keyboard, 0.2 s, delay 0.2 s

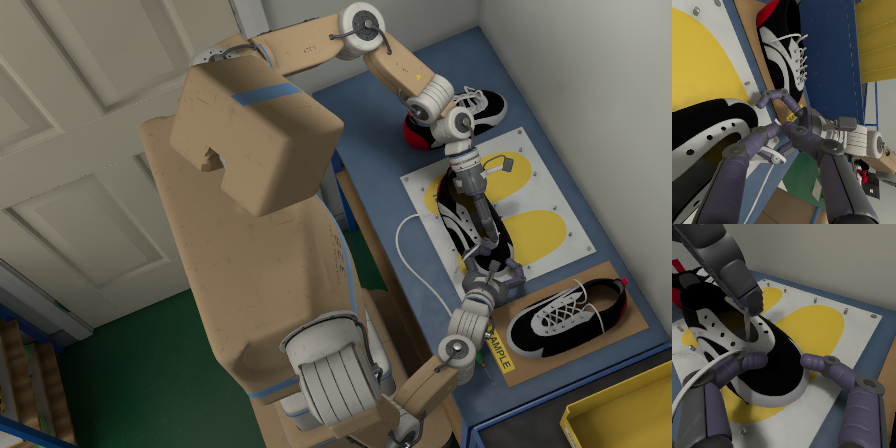R 143 1617 650, 34 46 82, 89 13 -44, 34, tips 0 -25 130, 0 25 131. L 127 1540 664, 30 58 -76, -5 -79 -62, 0, tips 0 5 147, 0 -9 148. Base. Camera 1660, -11 90 41, 99 12 0

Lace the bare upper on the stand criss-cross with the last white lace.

R> f1 L> d9 r17 s21 k4 e3 l10
